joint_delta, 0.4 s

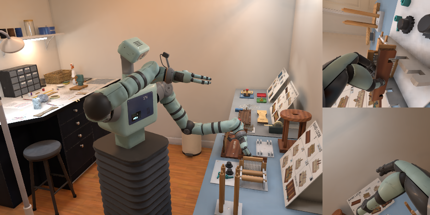R joints 101 61 -55 129 -151 77 -43, 421 14 583, 31 92 -22, 94 -34 -7, 81, tips 13 -10 103, 18 89 104, 3 90 105. L joints 17 20 22 83 85 -82 -78, 529 363 75, 60 7 -79, -34 92 -18, 4, tips 12 -31 104, 19 -47 106, 6 -47 105. Torso joints 337. Base. Camera 948 -880 818, -60 73 -33, 78 62 -6

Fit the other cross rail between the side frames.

R501500500500501500500500 L427574550599618415574496t503480491i498510496m499510495 B500500500
